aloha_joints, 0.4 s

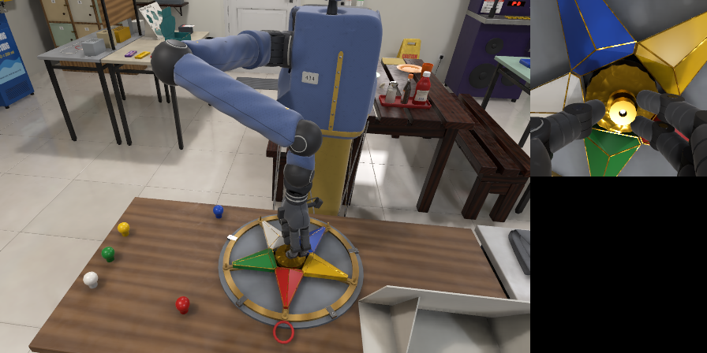R joints 100 19 -108 98 -75 6 136, 755 -4 73, 1 -2 -100, 84 55 -1, 29, tips 0 -26 177, 15 28 178, -15 24 178. Torso joints 637. Base. Camera 1482 84 830, -80 -19 -57, -24 97 1
[1.751, 0.330, -1.893, 1.719, -1.307, 0.113, 2.367, 0.19, 0.000, -0.026, 0.177, 0.015, 0.028, 0.178, -0.015, 0.024, 0.178, 0.637, 0.000, 0.000, 0.000]

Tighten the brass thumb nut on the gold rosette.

[1.802, 0.317, -1.969, 1.721, -1.227, 0.160, 1.610, 0.21, 0.000, -0.028, 0.177, 0.015, 0.026, 0.178, -0.015, 0.027, 0.178, 0.637, 0.000, 0.000, 0.000]
